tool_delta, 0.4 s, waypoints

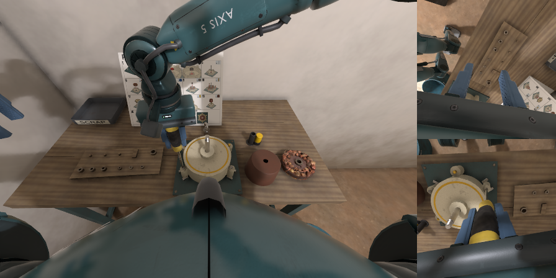R -85 297 240, 1 100 -1, -98 0 -20, 29. L -388 195 205, 0 100 0, -34 0 94, 44. Base. Head 0 50. Camera 492, 0 77 64, 100 0 0

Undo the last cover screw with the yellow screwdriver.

R500500500500500610472 L500500500 B500500500
